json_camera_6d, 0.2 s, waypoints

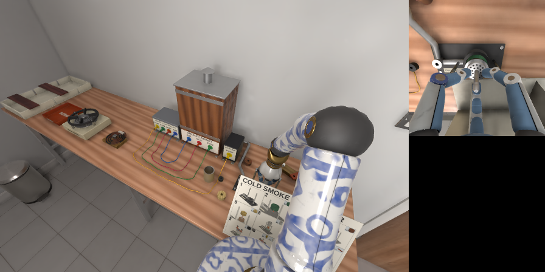R 280 218 802, 0 72 70, 52 59 -61, 25, tips 0 -21 146, 18 10 146, -17 10 146. Base. Camera 1609, 0 -73 -69
{"arm": {"position": [0.280, 0.218, 0.802], "rotation": [0.855, -0.362, 0.371, 0.519, 0.595, -0.614], "gripper": 0.025, "thumb": [0.000, -0.021, 0.146], "index": [0.018, 0.010, 0.146], "middle": [-0.017, 0.010, 0.146]}, "base": [0.000, 0.000, 0.000]}

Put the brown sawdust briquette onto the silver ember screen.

{"arm": {"position": [0.280, 0.188, 0.773], "rotation": [0.855, -0.362, 0.371, 0.519, 0.595, -0.614], "gripper": 0.028, "thumb": [0.000, -0.024, 0.146], "index": [0.021, 0.012, 0.146], "middle": [-0.020, 0.012, 0.146]}, "base": [0.000, 0.000, 0.000]}
